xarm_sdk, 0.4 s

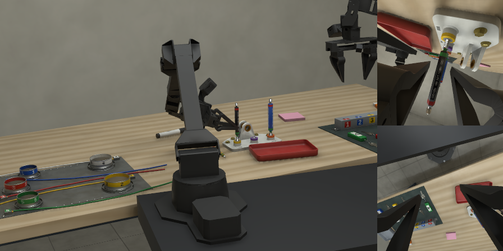R 286 -41 255, -3 -1 -100, -3 100 -1, 66. L 530 234 79, -8 -92 -39, 100 -8 -3, 35. Camera -1266 807 638, 93 -22 -28, -25 -97 -4
right.set_servo_cartesian([285.7, -40.7, 255.0, -179.4, -1.8, -178.2])
right.set_gripper_position(850)
left.set_servo_cartesian([529.5, 233.5, 79.5, -176.2, 66.9, 89.2])
left.set_gripper_position(449)

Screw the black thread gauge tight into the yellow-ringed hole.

right.set_servo_cartesian([285.6, -40.6, 255.0, -179.4, -1.8, -178.2])
left.set_servo_cartesian([532.9, 233.6, 81.4, -178.1, 61.3, 90.9])
left.set_gripper_position(447)
